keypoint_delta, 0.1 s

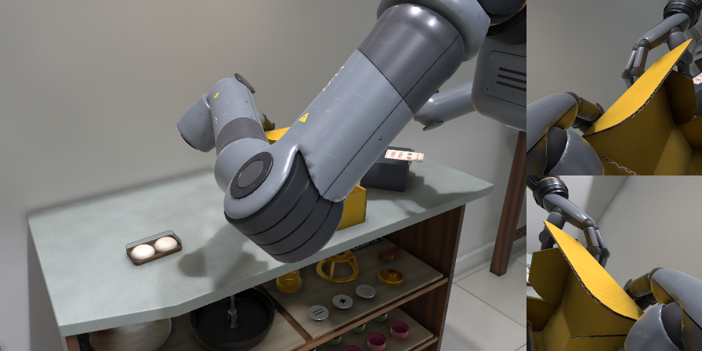R 128 352 969, -49 87 0, -86 -48 16, 56, tips 17 12 124, 27 85 125, 6 85 125, -16 82 121. L -10 354 894, 24 87 43, -28 48 -83, 66, tips 17 -5 123, 27 -88 125, 6 -88 125, -13 -40 67. Base. Camera 522, -1 41 91, 100 2 0

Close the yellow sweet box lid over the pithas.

R515513484478493517490487507t499500499i500496500m500498500r500495500 L509512481493494529496486511t500499500i500500499m500500500r500500500 B500500500
